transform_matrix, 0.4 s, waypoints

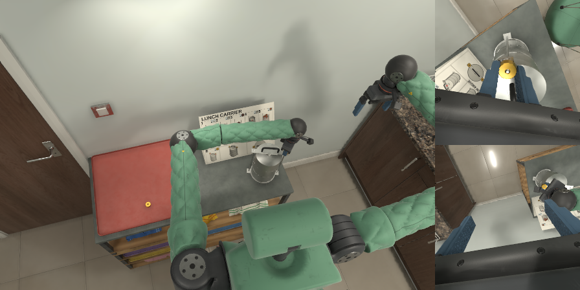R 474 -510 694, 0 0 -100, 0 100 0, 110. L 588 -322 254, 0 0 -100, -74 68 0, 25. Base. Camera -71 227 1611, 49 -14 -86, -23 -97 3
right matrix: -1.000 0.000 0.001 0.474 0.000 1.000 0.001 -0.510 -0.001 0.001 -1.000 0.694; gripper: 0.110
left matrix: -0.675 -0.738 -0.004 0.588 -0.738 0.675 0.000 -0.322 0.002 0.003 -1.000 0.254; gripper: 0.025
base: 0.000 0.000 0.000

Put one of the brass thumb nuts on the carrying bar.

right matrix: -1.000 0.000 -0.001 0.474 0.000 1.000 -0.002 -0.510 0.001 -0.002 -1.000 0.694
left matrix: -0.674 -0.739 -0.002 0.588 -0.739 0.674 0.001 -0.321 0.000 0.002 -1.000 0.255; gripper: 0.036
base: 0.000 0.000 -0.001
